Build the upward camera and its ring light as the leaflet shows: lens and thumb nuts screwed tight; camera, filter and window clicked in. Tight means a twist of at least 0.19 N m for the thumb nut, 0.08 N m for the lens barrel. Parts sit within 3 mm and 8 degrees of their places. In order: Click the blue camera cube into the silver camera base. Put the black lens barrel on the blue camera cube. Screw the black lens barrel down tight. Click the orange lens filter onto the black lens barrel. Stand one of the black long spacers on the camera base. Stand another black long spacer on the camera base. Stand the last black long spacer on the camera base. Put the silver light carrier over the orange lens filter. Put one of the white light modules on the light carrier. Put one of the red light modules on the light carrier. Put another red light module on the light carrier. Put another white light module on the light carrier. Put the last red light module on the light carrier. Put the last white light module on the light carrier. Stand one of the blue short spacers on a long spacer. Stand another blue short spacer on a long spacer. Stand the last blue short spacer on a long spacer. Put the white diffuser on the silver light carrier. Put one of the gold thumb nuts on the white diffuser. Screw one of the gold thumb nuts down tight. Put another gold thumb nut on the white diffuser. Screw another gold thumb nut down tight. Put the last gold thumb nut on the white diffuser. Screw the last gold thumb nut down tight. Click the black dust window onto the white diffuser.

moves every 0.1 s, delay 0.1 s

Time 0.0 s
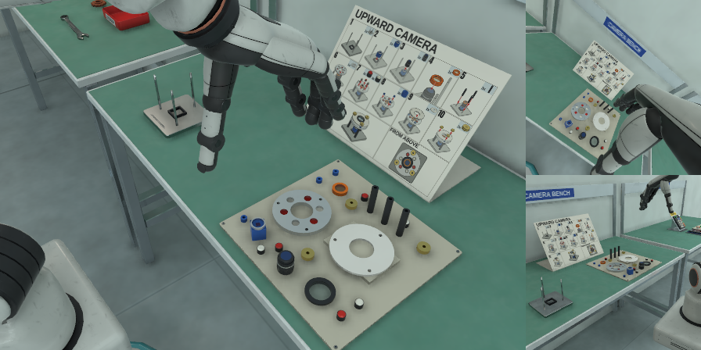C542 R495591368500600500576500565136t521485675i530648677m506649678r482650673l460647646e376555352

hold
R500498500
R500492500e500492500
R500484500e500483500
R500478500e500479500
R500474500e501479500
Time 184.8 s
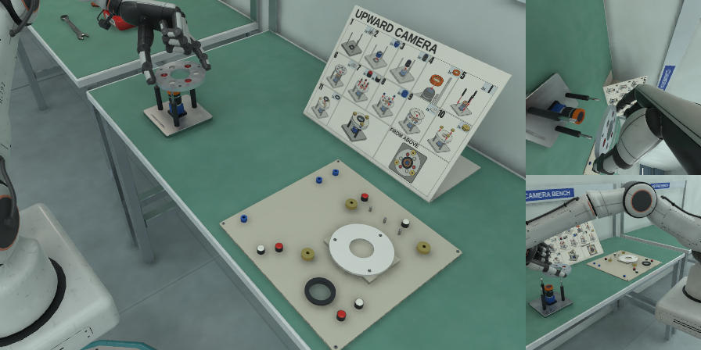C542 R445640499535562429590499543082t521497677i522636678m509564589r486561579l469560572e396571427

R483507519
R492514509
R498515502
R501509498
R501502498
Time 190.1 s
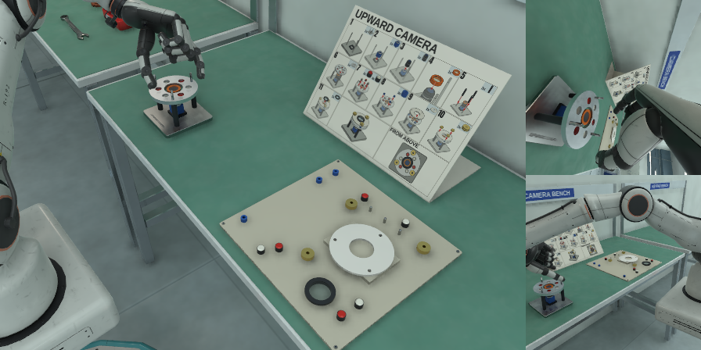C542 R448645489521569431596497526058t522512677i522622678m509561606r486557594l470556585e401563422

R524507451511515502500t500509495i500488491
R524506451511514500500t500509488i501488484
R524506450511514499500t501509483i502488482
R524507450510515499500t500503492i502490489
R523507451510514498500t501505491i501490496
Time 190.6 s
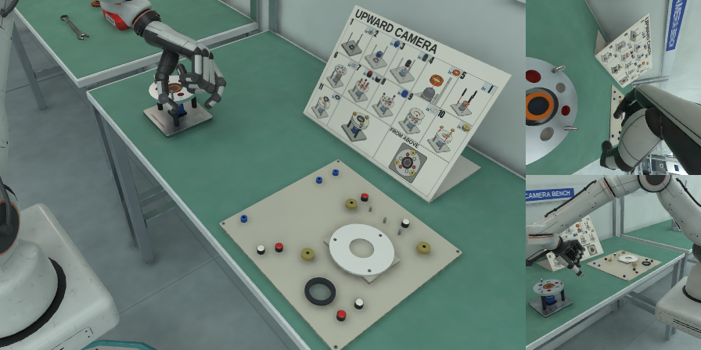C542 R460651463503583444600496498030t523529661i523600658m509561606r486557594l470556585e409546405

R524507449510514498500t502509494i501494499
R524506449510514497500t502511495i501495500
R523507450510514496500t501508499
R522508451509514495500t500505500
R523507450509514495500t499496499i500497499m500500499
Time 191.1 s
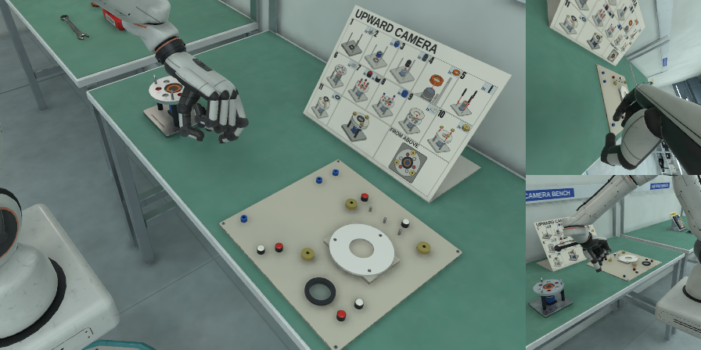C542 R472656437493592462595495470015t524540655i525591657m509561605r486557594l470556585e413536388

R524507449509515494500t500499498i501494498m500500497r500501497l500500497
R522507450508514494500t501502500i499500500m500501500r500501500l500499500
R522508450508514494500t501505499i500498499m500501500r500500499l500500499
R522508450507514493500t500503501i499502501m500500502r500500502l500500501
R521508451507514492500
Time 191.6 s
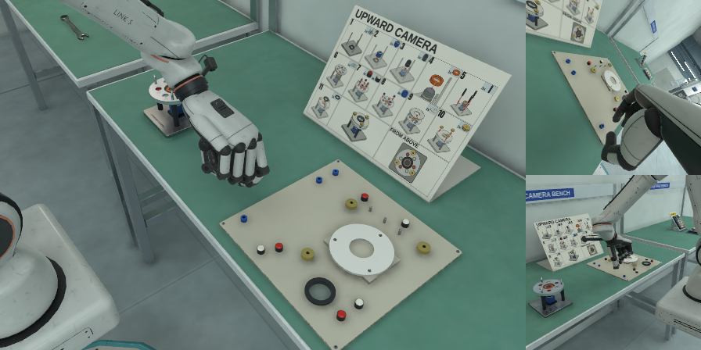C542 R484662410495598481583494444011t525543654i525589656m509562604r486557592l470555584e414531373

R521508452506514491500
R520509455505513491500i500501500
R516513464504510493500
R512517474503507495500
R507519486501504497500
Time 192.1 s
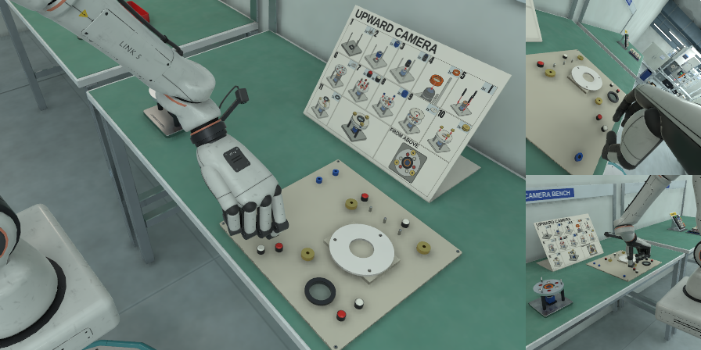C542 R494669388504600494566493426012t524543655i525591657m509562605r486557594l469555584e417530368

R502517496
R501511500
hold
hold
hold
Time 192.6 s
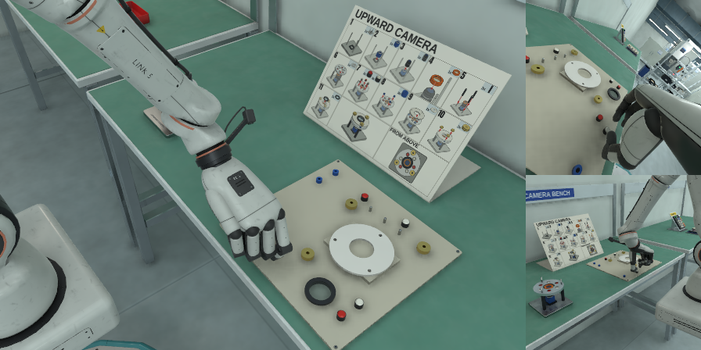C542 R496675386505600494565492424012t524543655i525591657m509562605r486557594l469555584e421532371

hold
hold
R500500501
hold
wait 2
R499504501
